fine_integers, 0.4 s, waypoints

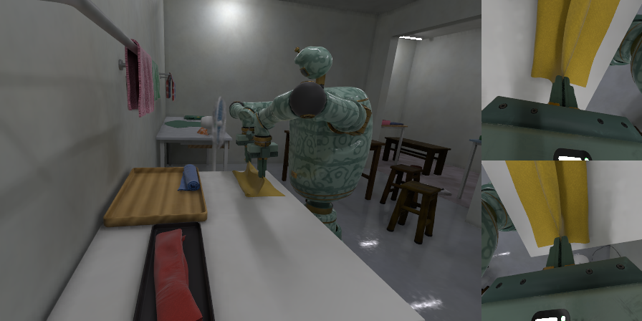R 353 -90 80, -5 2 -100, 100 0 -5, 2. L 354 126 80, -6 -1 -100, -100 -1 6, 2. Base. Camera 661 1030 386, -23 -94 -26, -97 22 6
35281,-8957,7973,-21893,-21906,329,222,35377,12593,7964,21965,-21755,-505,223,0,0,0

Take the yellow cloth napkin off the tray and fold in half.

32838,-8804,5823,-21961,-22107,117,500,32946,12657,5816,22073,-21864,-119,503,-8,-9,1
